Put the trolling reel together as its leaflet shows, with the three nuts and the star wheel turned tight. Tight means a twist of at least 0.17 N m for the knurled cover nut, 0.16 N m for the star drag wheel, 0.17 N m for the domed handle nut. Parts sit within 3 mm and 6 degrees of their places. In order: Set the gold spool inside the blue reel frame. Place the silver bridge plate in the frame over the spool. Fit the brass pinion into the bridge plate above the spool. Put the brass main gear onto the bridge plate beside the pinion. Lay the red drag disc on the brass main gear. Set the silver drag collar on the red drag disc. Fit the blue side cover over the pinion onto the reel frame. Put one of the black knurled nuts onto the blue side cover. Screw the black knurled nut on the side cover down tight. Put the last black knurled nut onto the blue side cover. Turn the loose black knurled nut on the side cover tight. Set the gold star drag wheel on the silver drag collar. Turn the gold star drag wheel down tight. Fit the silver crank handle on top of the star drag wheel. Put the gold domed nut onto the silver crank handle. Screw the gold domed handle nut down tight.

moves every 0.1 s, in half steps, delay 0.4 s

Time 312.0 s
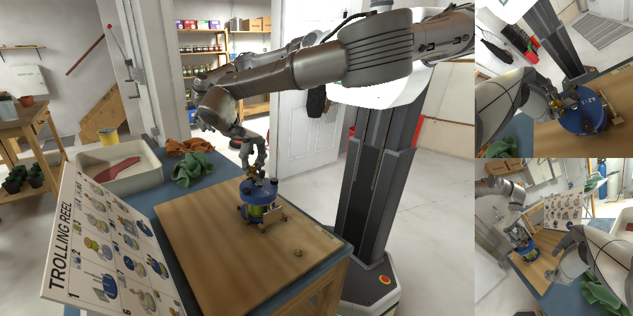C525 R478570477569557455445500417021t514525634i517577635m507547580r489544571e517514578 L512581406500600501418500443018t516466634i526432635m506431635r490456566e558501353

L504498500500542500500t500501500i500499500m500499500
L504498500500502500500t500501500
L503498499497462501500t500501500i500499500m500499500e501502498
L503500499497426501500t500501500i500498500m500498500
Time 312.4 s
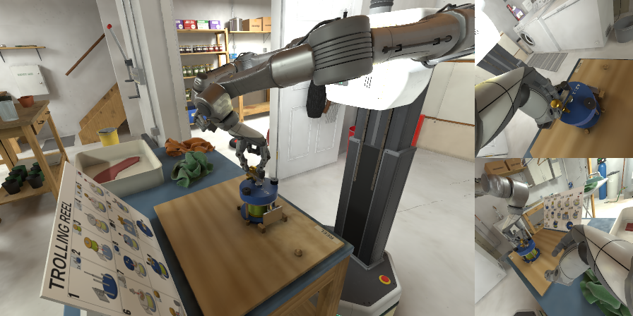C525 R478570477569557455445500417021t514525634i517577635m507547580r489544571e517514578 L511581406501600500401500510018t516466634i525432635m506432635r490455563e551501365

L504500497500404500500t500502500i500497500m500497500e521504461
L504498495502396501500
L504496497501396503500t500502500i500499500r500500501
L505498498502396501500m500499500r500500503e547496432
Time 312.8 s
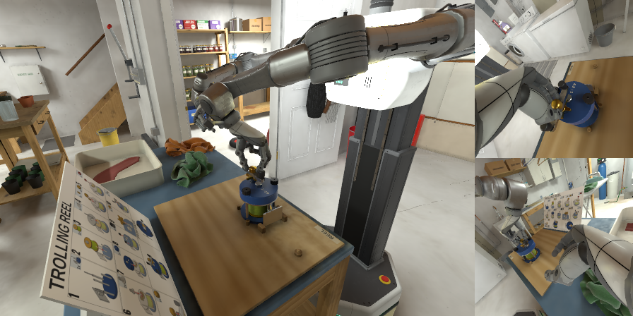C525 R478570477569557455445500417021t514525634i517577635m507547580r489544571e517514578 L511581406501600500401501515021t515468634i526431635m506431635r490456565e551500366

L505498498502398501500t501497500i500502500m500503500r500500506
L504498497502402501500t501495500i500503500m500504500
L504498500502424501500i500504500m500504500e544484450
L504496500502462501500t501496500i500504500m500504500
